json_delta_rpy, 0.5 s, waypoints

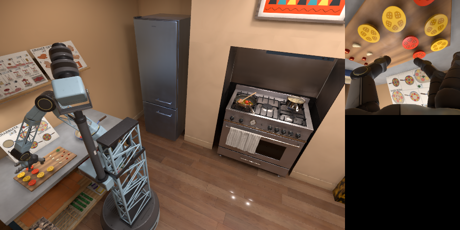R 599 355 106, 41 -20 -89, 55 83 6, 60, tips 0 -43 176, 30 124 157, 0 41 178, -30 125 157. Base. Camera -881 619 1288, 41 -71 -57, -87 -50 0

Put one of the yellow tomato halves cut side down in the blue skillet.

{"arm": {"position": {"x": -14.9, "y": 105.7, "z": -16.0}, "rotation": {"roll": -9.6, "pitch": -12.3, "yaw": 4.0}, "grip": 0.39, "thumb": {"thumb_x": 0.0, "thumb_y": -0.3, "thumb_z": 0.0}, "index": {"index_x": 0.0, "index_y": -0.1, "index_z": 0.1}, "middle": {"middle_x": 0.0, "middle_y": -0.4, "middle_z": -0.1}, "ring": {"ring_x": 0.0, "ring_y": 0.0, "ring_z": 0.1}}}
